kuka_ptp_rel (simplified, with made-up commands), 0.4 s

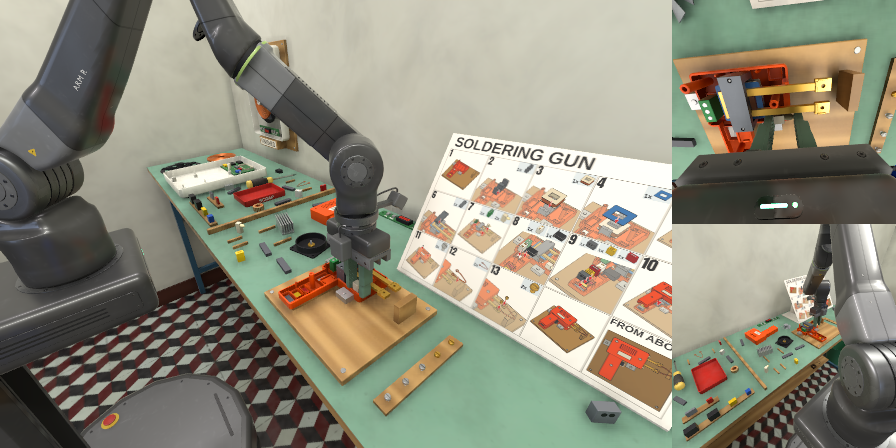R joints 35 54 80 0 45 -35, 469 -364 46, 0 0 -100, 1 -100 0, 26. Torso joints 487. Base. Camera 191 -701 402, 51 72 -47, 80 -60 -5

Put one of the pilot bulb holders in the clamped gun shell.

PTP_REL {A1 -0.03, A2 -0.03, A3 0.05, A4 -0.02, A5 -0.04, A6 0.07}
GRIP(41.1)
SET_base({forward 0.0, left -0.2, turn_left -0.05})
